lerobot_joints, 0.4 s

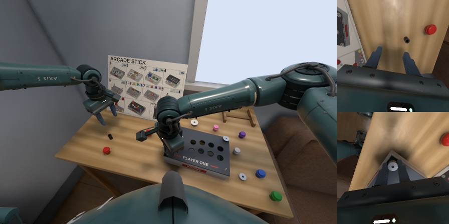R joints 92 13 -105 108 -93 76 -28, 354 7 70, 0 -1 -100, 84 54 0, 24. L joints 107 47 -124 91 -78 69 -81, 498 281 91, 0 0 -100, -87 50 0, 54. Torso joints 355. Base. Camera 111 2 507, 72 2 -69, 3 -100 0
{"right_j1.pos": 92.1, "right_j2.pos": 13.4, "right_j3.pos": -105.5, "right_j4.pos": 107.7, "right_j5.pos": -92.7, "right_j6.pos": 75.5, "right_j7.pos": -28.1, "right_grip.pos": 22, "left_j1.pos": 107.1, "left_j2.pos": 46.6, "left_j3.pos": -124.3, "left_j4.pos": 91.4, "left_j5.pos": -77.6, "left_j6.pos": 68.5, "left_j7.pos": -81.1, "left_grip.pos": 49, "t1.pos": 354.7, "forward.pos": 0.0, "left.pos": 0.0, "turn_left.pos": 0.0}

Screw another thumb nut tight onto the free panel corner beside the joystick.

{"right_j1.pos": 90.7, "right_j2.pos": 13.8, "right_j3.pos": -104.6, "right_j4.pos": 107.6, "right_j5.pos": -94.0, "right_j6.pos": 76.3, "right_j7.pos": 26.0, "right_grip.pos": 16, "left_j1.pos": 106.8, "left_j2.pos": 46.5, "left_j3.pos": -124.4, "left_j4.pos": 91.3, "left_j5.pos": -77.8, "left_j6.pos": 68.2, "left_j7.pos": -81.0, "left_grip.pos": 49, "t1.pos": 357.5, "forward.pos": -0.1, "left.pos": 0.1, "turn_left.pos": 0.0}
